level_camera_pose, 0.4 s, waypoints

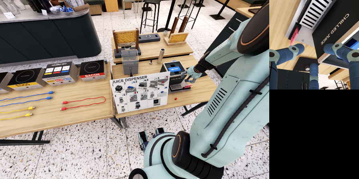R 422 566 450, 11 94 31, -24 -28 93, 42, tips 0 -29 147, 25 14 146, -25 14 147. Base. Camera 739, 0 86 51, 100 0 0
R605641362511594531476472593042t500500500i500500500m500500500 B500500500

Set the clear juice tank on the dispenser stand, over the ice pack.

R575622380500589545490455589042
